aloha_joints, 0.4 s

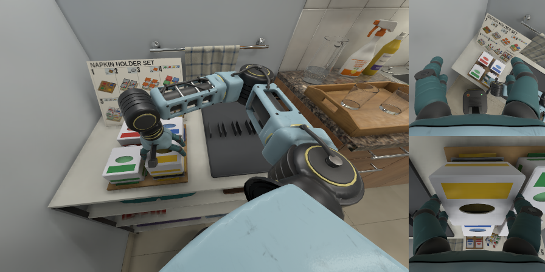R joints 93 41 -86 123 83 -99 25, 409 -130 112, 18 -13 -97, 57 82 0, 112, tips 18 -65 130, 19 67 130, -19 65 131, -19 -64 131. L joints 164 -5 -121 33 -41 100 -56, 445 30 610, 64 -7 -77, -4 -100 6, 112, tips 19 66 131, 19 -66 131, -19 -66 131, -19 66 131. Torso joints 607. Base. Head -41 49. Camera 112 -53 505, 49 -44 -75, -66 -75 0
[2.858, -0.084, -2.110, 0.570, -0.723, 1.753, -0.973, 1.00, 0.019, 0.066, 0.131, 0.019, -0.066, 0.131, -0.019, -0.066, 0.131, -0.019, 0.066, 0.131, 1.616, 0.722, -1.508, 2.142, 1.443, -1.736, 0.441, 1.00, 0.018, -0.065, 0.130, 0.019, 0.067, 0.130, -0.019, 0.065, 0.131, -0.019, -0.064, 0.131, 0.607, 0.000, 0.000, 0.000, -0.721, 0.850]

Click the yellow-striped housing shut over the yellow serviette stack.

[2.858, -0.084, -2.110, 0.570, -0.723, 1.753, -0.973, 1.00, 0.019, 0.066, 0.131, 0.019, -0.066, 0.131, -0.019, -0.066, 0.131, -0.019, 0.066, 0.131, 1.593, 0.724, -1.527, 2.146, 1.411, -1.716, 0.445, 0.90, 0.018, -0.039, 0.135, 0.019, 0.025, 0.135, -0.019, 0.021, 0.135, -0.019, -0.022, 0.135, 0.607, 0.000, 0.000, 0.000, -0.721, 0.850]
